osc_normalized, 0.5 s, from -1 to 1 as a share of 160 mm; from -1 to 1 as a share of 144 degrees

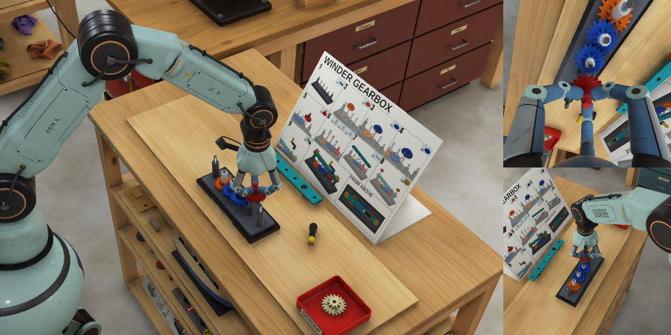R 458 -229 103, 1 0 -100, 99 -12 1, 12, tips 0 -15 132, 12 6 131, -12 7 132. Base. Camera -288 -1022 1222, 49 53 -69, 75 -66 2

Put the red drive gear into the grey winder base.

[-0.086, 0.010, -0.024, 0.001, 0.002, -0.005, 1.00, 0.000, -0.007, 0.005, 0.009, 0.002, 0.004, -0.007, 0.002, 0.003, 0.000, 0.000, 0.000]
